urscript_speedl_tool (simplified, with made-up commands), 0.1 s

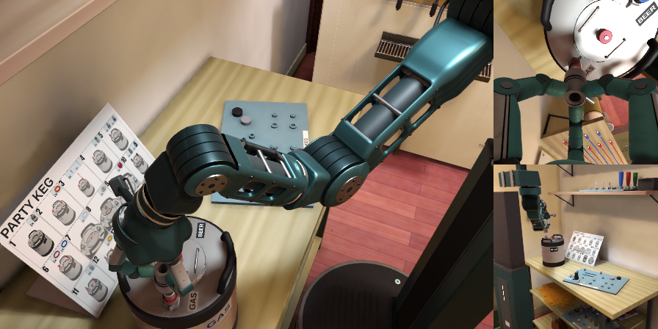R -120 578 316, 0 100 0, 99 0 17, 21, tips 0 -20 135, 15 9 136, -16 9 136. Base. Camera 1705, 0 73 68, 100 0 0

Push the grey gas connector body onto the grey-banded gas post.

speedl(in_tool([0.001, 0.000, 0.025, 0.00, 0.00, 0.00]), a=5)
rq_move(244)
set_thumb([0.000, 0.000, 0.000])
set_index([0.000, 0.000, 0.000])
set_middle([0.000, 0.000, 0.000])
set_base([0.000, 0.000, 0.00])
